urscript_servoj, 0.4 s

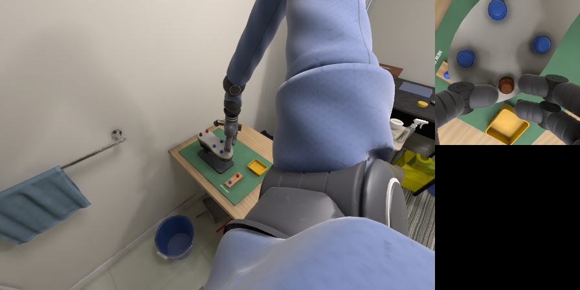R joints -37 135 -21 118 -18 7 -164, 504 -640 164, 0 0 -100, 42 -91 0, 18, tips 0 -21 159, 15 19 160, -15 19 160. Torso joints 828. Base. Head -50 44. Camera 109 -72 848, 46 -55 -70, -76 -65 0
servoj([-0.6518, 2.3633, -0.3752, 2.0608, -0.3072, 0.1293, -2.8549])
rq_move(226)
set_thumb([0.000, -0.021, 0.159])
set_index([0.015, 0.019, 0.160])
set_middle([-0.015, 0.019, 0.160])
set_torso([0.828])
set_base([0.000, 0.000, 0.0000])
set_head([-0.8682, 0.7671])

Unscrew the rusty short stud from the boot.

servoj([-0.6094, 2.2862, -0.3217, 2.0648, -0.4250, 0.1188, -2.2308])
rq_move(225)
set_thumb([0.000, -0.021, 0.158])
set_index([0.015, 0.020, 0.160])
set_torso([0.830])
set_base([0.000, 0.000, 0.0002])
